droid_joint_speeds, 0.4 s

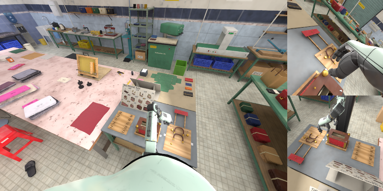R joints -17 15 92 -38 -103 78, 592 31 192, 0 0 -100, 32 -95 0, 41, tips 20 26 149, 30 86 150, 8 86 150, -13 48 80. Torso joints 837. Base. Head 23 46. Camera 104 33 1011, 64 27 -72, 39 -92 0

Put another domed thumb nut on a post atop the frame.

[0.56, -0.14, -0.07, 0.21, 0.76, -0.70, 0.64, 0.000, 0.000, 0.000, 0.000, 0.000, 0.000, 0.000, 0.000, 0.000, 0.000, 0.000, 0.000, 0.000, 0.000, 0.000, 0.000, 0.00, 0.00]
